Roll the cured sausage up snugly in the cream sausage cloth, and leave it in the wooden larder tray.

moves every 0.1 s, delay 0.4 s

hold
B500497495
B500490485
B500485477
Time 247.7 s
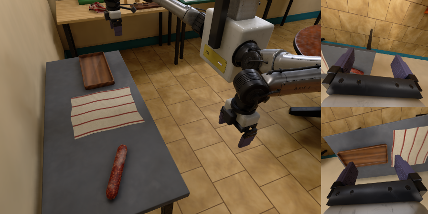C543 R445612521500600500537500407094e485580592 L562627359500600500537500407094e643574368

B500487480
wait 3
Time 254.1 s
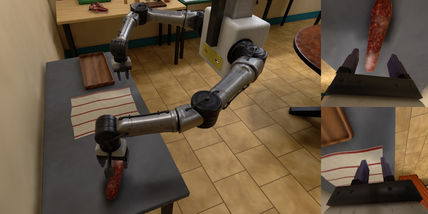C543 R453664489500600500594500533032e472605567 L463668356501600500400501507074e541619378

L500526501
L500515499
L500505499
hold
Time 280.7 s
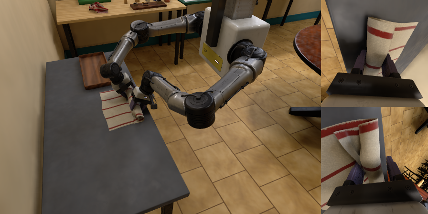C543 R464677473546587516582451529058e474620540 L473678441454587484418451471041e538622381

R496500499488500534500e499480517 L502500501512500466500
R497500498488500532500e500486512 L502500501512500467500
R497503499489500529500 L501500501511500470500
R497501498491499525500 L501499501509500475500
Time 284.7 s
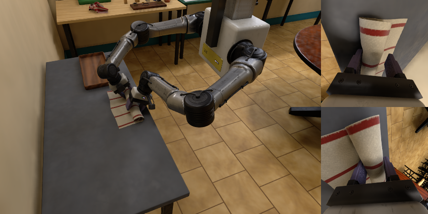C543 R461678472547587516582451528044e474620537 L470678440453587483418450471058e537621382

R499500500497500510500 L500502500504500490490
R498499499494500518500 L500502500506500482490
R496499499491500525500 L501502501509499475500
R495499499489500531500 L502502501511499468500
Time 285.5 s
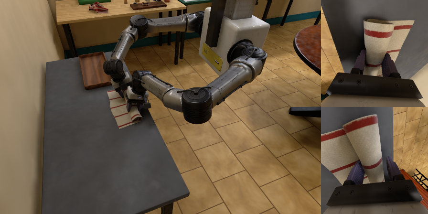C543 R460677472524597508592475531057e473613544 L470678440475596491409474468041e535619384

R497501499491500524500 L503502501510501474500
R498501499495500514500 L503502501505500485500
R499500499498500505500 L502502501502500494500
hold
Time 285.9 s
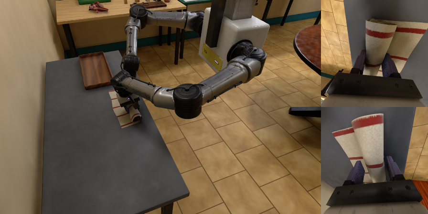C543 R458677471474596491591528532057e472603552 L470677440525597508409526467042e527622393

L502503500
R500500501500500500460 L502503500500500500516
R501501500500500500460 L502502500
R501502500500500500460
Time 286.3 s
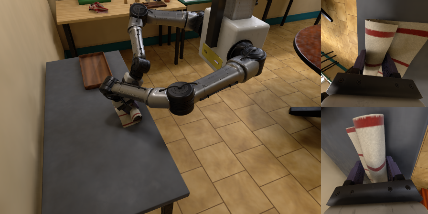C543 R458678471453587483582550528057e472603552 L470677440547587517418550471042e523626400

L502501500
R500501500500500500460
R499501500500500500460 L500499500
R500501500500500499490 L500499500499500501500
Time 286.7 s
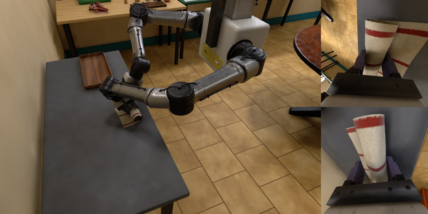C543 R457678471453587483582550528057e472603552 L470677440547587517418550471042e523626400

R500501500502500495490 L500499500498500504500
R500501500504500490490 L499500500497500510500
R501501501507500482500 L497500499494500518500e510488483
R501501501509500475500 L496499498491500525500
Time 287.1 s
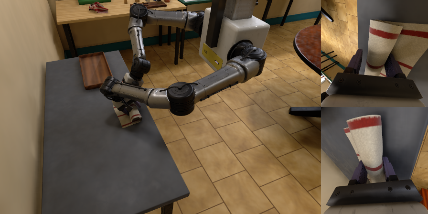C543 R458678471453587483582550529041e472603552 L471677440547587517418550471058e523626400

R501502500511500469500 L496498498489500531500
R502501500512500466500 L497499498488500534500
R503501500512500465500 L497500499488500534500
R503501501512500466500 L497502499489500533500
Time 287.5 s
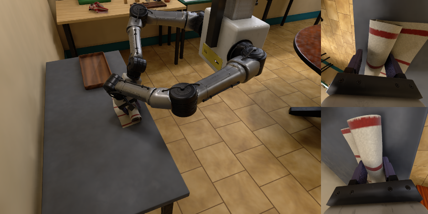C543 R457678471466593488588536531040e472603552 L470677440534593512412536469058e526623396

R502500501510500470500 L496502499490501530500e511498488
R502499500508500476500e507519468 L496501499492501524500
R501499500505499486500 L498500500495500514500
R500500500502499495500 L499500500
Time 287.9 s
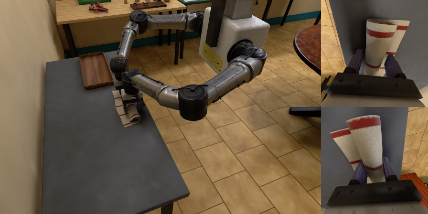C543 R458678471513599505594486532039e473611545 L468677439486599494407485467058e533619386

hold
L499500500500500500500
R500499500
R500499500500500500519 L500500500500500500460
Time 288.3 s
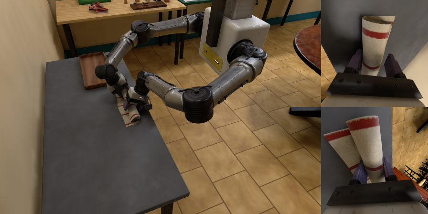C543 R459678471547587516582451529039e475619533 L467677439453587484418451471059e536618383

L500500500500500500460
R500499500 L500501500500500500460
R500498500 L500501500500500500460
L500501500500500500460
R500499501 L500502500500500500490
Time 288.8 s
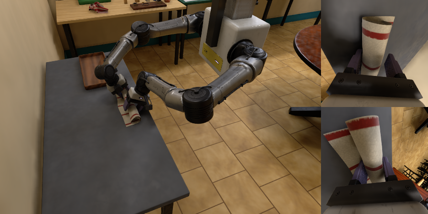C543 R459678471547587516582450529039e475619533 L467678439453587483418450471058e536618383

R501499500500500501500 L500502500500500499490
R500500500499500505500 L500502500501500495490
R499501500497501510500 L500502500503500490500
R497500500493501518500 L501503500506500482500
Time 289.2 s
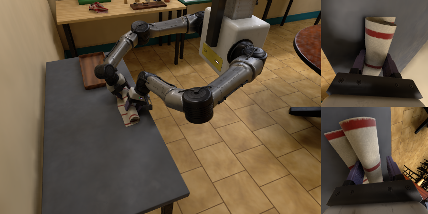C543 R458677471547587516582450529058e475619533 L467678439453587483418450471044e536618383

R496498499491500525500e494475527 L502503500509500474500e496498504
R496498499489500531500 L502502500511500468500
R496499498488500534500 L502502501512500465500
R497500499488500534500 L502501502513500465500
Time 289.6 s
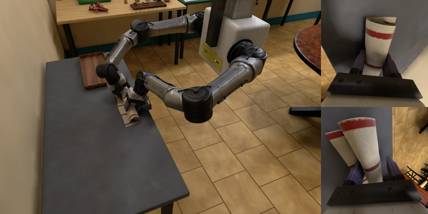C543 R458677471541590514585457529058e475617536 L467678439459590485415456470044e535618383

R497501499488500533500 L502500502512500466500
R497502499489499529500 L502500502511501470500
R497502498491499524500e501492500 L501500502509501475500
R498500498495500514500 L501499500505500486500
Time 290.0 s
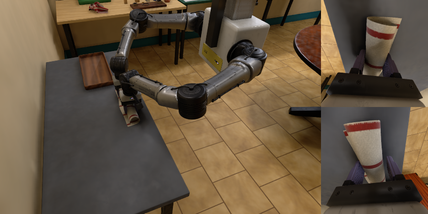C543 R457677470505600502594495532058e473606547 L467678438494600497406494467044e530619389

R499499499498500505500 L500499500502500495500
hold
L500499500
R499500500500500500504 L500499500500501501518
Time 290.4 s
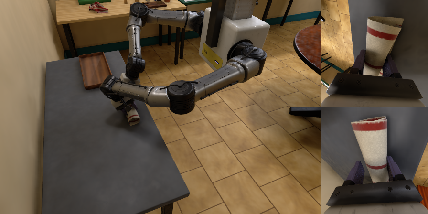C543 R455678470457589484584546529058e473600550 L468678439544589515416546471044e522624401

hold
L501498500
R500499500
L501498500
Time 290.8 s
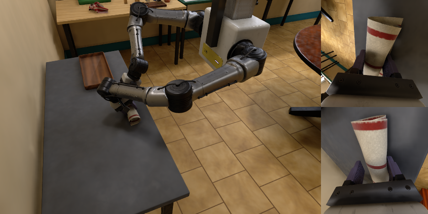C543 R455678470453587483582550529058e473600550 L468678439547586517419550471044e521625403

R501499500 L501498500
L501497499
L499490490498500506500
L497482478496500512500
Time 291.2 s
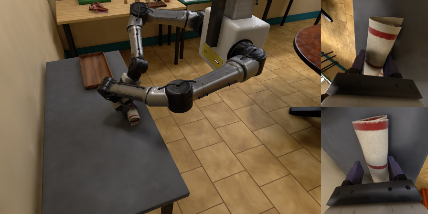C543 R455677470453587483582550529062e473600550 L468678439547587516418549471046e522624402

L503477467495500515500e523477465
R501499499501500499500 L511477461494499516500
R503497499503500493500 L518479459494499515500
R505494496505500486500 L521481459495500514500
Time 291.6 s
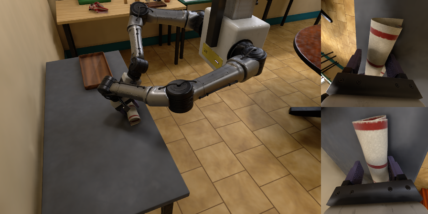C543 R455677470453587483582550529062e473600550 L468676438544588515416547471062e523623400

R509493486505500485500 L522483459496501514500
R513493475504500489500e504499474 L521483461496500513500e542488466
R513499469501500498500e505500469 L518486468496500510500
R509505468498500506500e506503469 L513490477497500508500
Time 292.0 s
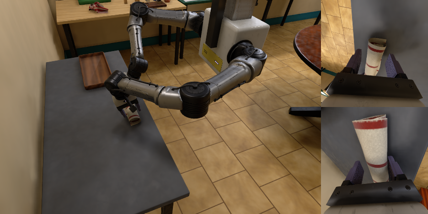C543 R455677470455588484583548529062e473600550 L471667425525596509409526468062e535614384

R503512479498500506500e504509478 L506496489
R498514490e502510487
R496509497
hold
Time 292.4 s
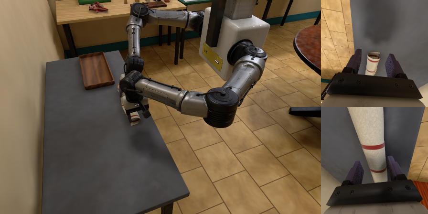C543 R460674460470595489589532532062e474599541 L481659406504600501406504467062e552609370

hold
L501500499
R500501500499500501460
R500501500499501501460
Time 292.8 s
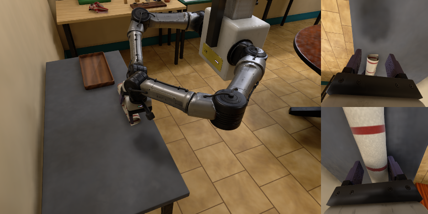C543 R461679454465593488588537531062e476602535 L482658404500600500406500467062e556609368

R500501499500500500460
R500501499500500500460
R499499500500500500460
R499499500500500500490
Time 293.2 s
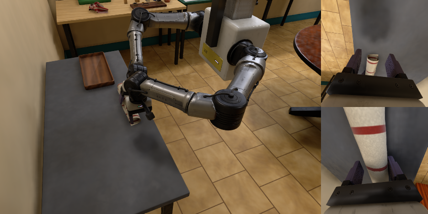C543 R460679454465593487587538531062e476602535 L482658403500600500406500467062e556609368

R499497500500500500490
R500483500500500498490
R498468501501500497500
R491460507502500496500
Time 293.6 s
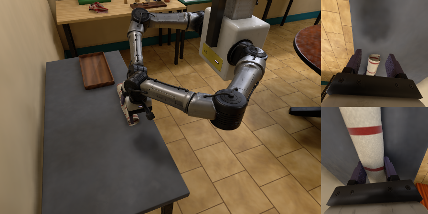C543 R460679454465593487588537531044e476603534 L483658403500600500406500467062e556609368

R484461516502500495500e499480519
R474474528501500496500e496488528
R468490536501500497500e495496533
R464500541501500498500e494504534
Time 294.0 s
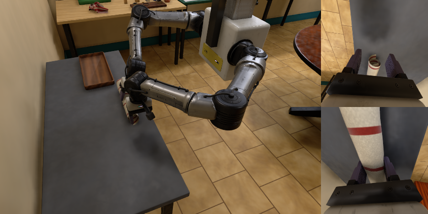C543 R460673454467594488588535531044e476599536 L483658403500600500406500467062e556609368

R464500540501499498500e496504535
R464500540e497505532
R464500540501500499500e498506529
R464500540501500498500e499507527
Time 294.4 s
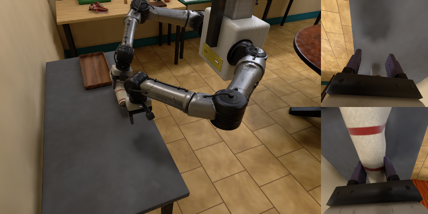C543 R448662467473596490590528532044e474595547 L483658403500600500406500467062e556609368

R465500540e500505525
R465500540501500498500e500507521
R464499540e500507518
R464499540501500498500e501506515
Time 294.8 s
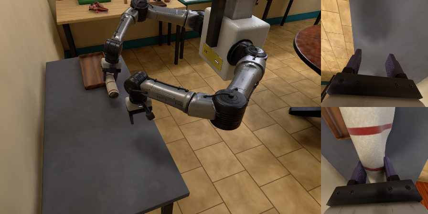C543 R433663484476597491591526533044e473597561 L483658403500600500406500467062e556609368

R464499540e500508512
R464500540501499499500e500509509
R464500540501499498500e500509504
R465499539e499509500
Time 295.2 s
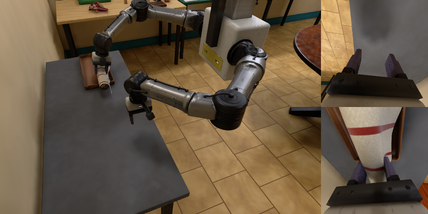C543 R418663502479597492591523534044e473600570 L483658403500600500406500467062e556609368

R467499537501500499500e498510495
R472499531501500499500e498510491
R479500523e498508490
R489499511
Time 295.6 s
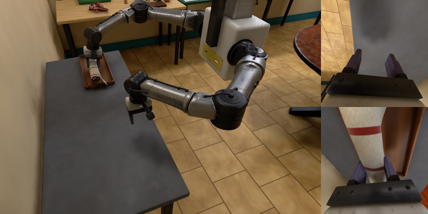C543 R403663519482598493592519535044e473604574 L483658403500600500406500467062e556609368

R496499503
hold
R500499500
hold
